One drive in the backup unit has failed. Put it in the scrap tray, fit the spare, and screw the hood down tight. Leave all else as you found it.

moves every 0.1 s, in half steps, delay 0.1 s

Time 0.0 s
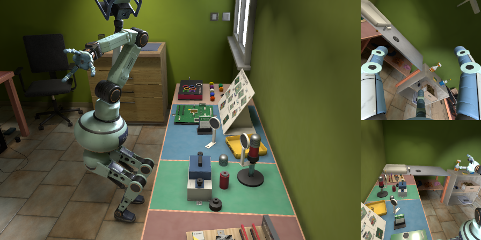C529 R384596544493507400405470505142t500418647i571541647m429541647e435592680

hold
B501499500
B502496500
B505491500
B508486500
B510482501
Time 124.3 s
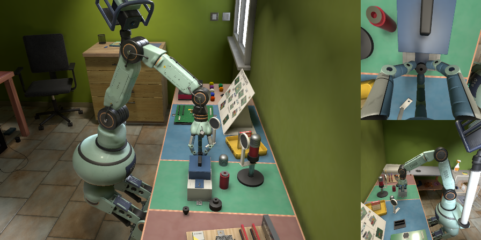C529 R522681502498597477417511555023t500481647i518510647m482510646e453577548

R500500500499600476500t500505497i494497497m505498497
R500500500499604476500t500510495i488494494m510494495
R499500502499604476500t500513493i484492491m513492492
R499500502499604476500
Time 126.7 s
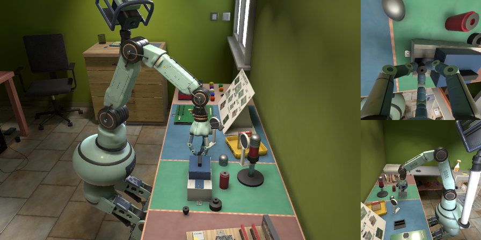C529 R522681502498597478447480418018t500485645i515509646m486510646e453577548

R500500500498502499500
Rt500504499i491495495m509492494
hold
Rt500503499i493496496m507494495
Rt500501500i498498499m503498499
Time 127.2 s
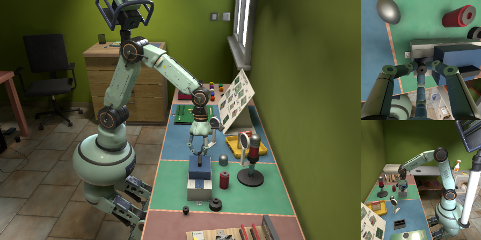C529 R522681502498597478444480420018t500484645i515510647m485509645e453577548

R498498499499498502500t500499500i501500500m500501500
R500494500499488504500t500497500i503502500m498501500
R500492500499472507500t500495500i504503500m496502500
R500492500500440513500t500493501i505503500m494503500
R499492502501412521500i504501500
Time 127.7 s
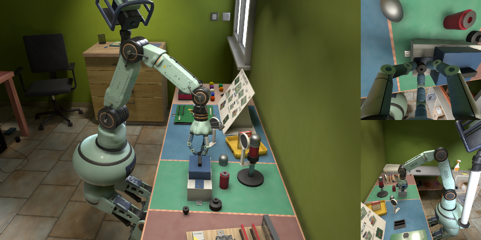C529 R522680502498597477453479414025t500481645i518512647m483510646e453577548

R499494502501400524500
R500498500501396524500
R500500500502396525500
R500500500502396525500
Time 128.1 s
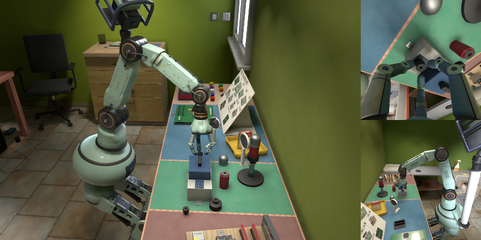C529 R522679503498597477523478405034t500475646i522513647m478513646e452577548

R500500500501398524500m500500501
R500500500501398524500
R500500500501398524500
R500500500501398524500
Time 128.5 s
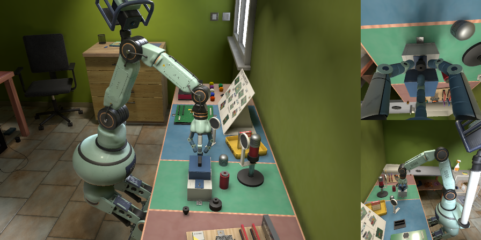C529 R522679503498597477586490449035t500475646i522513647m478513647e452577548

R500500500501398524500
R500500500502398525500
R500500500502398525500
R500500500501398524500
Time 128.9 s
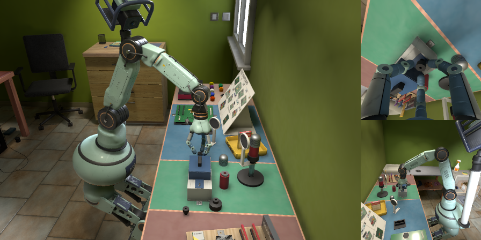C529 R522679503498597477597508523035t500475646i522513647m478513647e452577548

R500500500501396524500
R500500500501396524500
R500500500501398524500
R500500500501396524500
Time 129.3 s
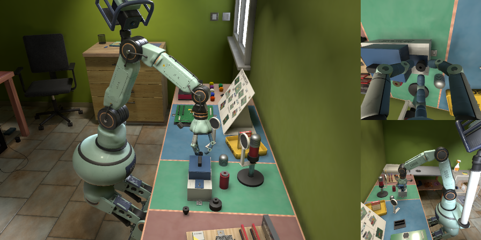C529 R522679503498597477551521583035t500475646i522513647m478513647e452577548

R500500500501398524500
R500500500501398524500
R500504500501398524500
R500506500501396524500
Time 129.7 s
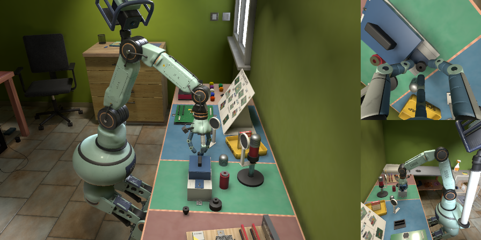C529 R522679503498597477475522594035t500475646i522513647m478513647e452577548

R500508500501396524500
R500508500501404524500
R501506498501440514500
hold
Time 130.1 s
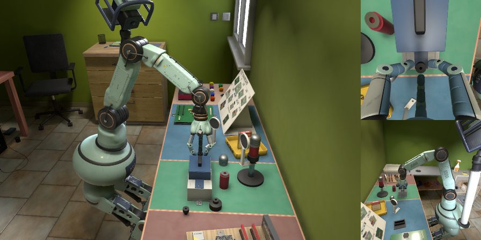C529 R521680503497597477414510550035t500475646i522513647m478513647e453577548

hold
hold
R499502502t500504501i495497500m505497500
hold
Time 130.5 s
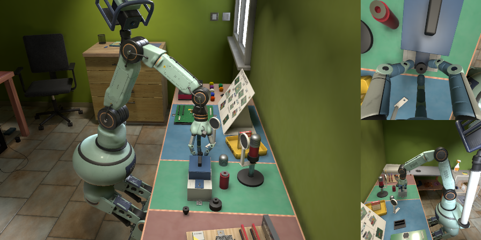C529 R522681502498597477410508542034t500475646i522513647m478513647e453577548

R500502500498510499500t500505500i495497499m505497499
R500500500499526494500t500506500i495497500m505497500
R500500500499558486500t500506498i493496497m507496497
R498500499499588479500t500511495i486492493m514492493
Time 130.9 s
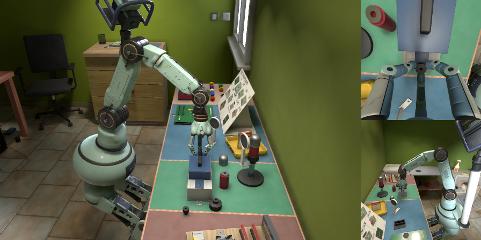C529 R522681502498597477417511555021t500481647i517509647m485509647e453577548

R499500502499600476500t500516491i479488487m519489488
R499500502499602476500t500518490i478488486m520488487
R499500502499604476500t500518490i479488486m520489487
R500498500499604476500t500519490m521490487
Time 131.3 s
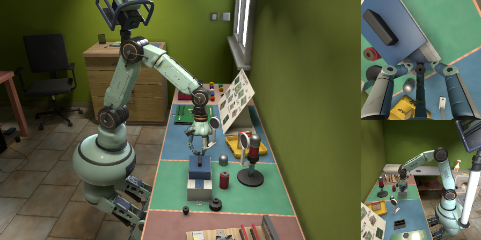C529 R522681502498597477479522595017t500482646i514508645m486506645e453577548

R500498500496604476500i481488488m522491487
R499498502498606475500i482488489
R499498502498604475500
R499498502498604475500m523491485
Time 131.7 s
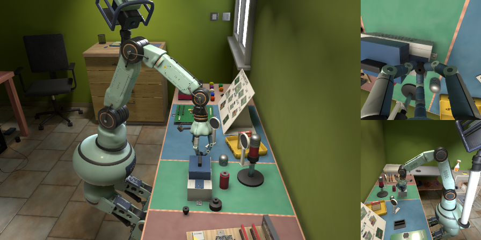C529 R522681502498597477555520581017t500482646i512508644m485506646e453577548

R499498502499602476500
R499498502498604475500i484486490m524491484
R499500502498604475500
R499500502498604475500
